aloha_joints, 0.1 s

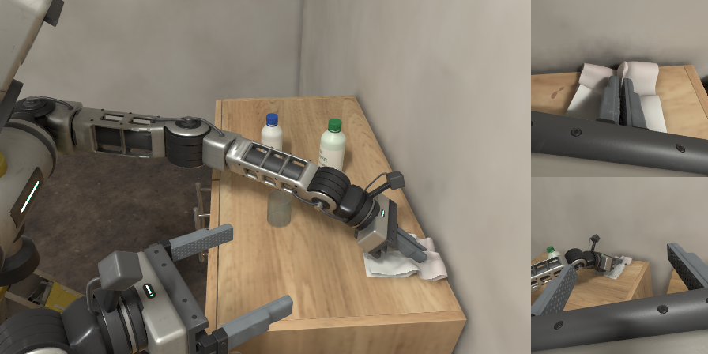R joints 34 43 14 135 -115 73 12, 447 -241 250, 88 47 -7, 47 -88 1, 110. L joints 85 -4 -86 29 -119 34 28, 759 -18 17, 79 -26 -55, -32 -95 0, 5. Torso joints 216. Camera 443 -560 610, 5 80 -60, 100 -7 0
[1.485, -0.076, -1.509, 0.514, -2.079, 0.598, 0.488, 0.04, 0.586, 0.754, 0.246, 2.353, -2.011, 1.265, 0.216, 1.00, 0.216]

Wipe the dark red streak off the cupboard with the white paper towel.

[1.471, -0.120, -1.503, 0.462, -2.066, 0.556, 0.454, 0.04, 0.588, 0.754, 0.243, 2.351, -2.012, 1.265, 0.216, 1.00, 0.216]
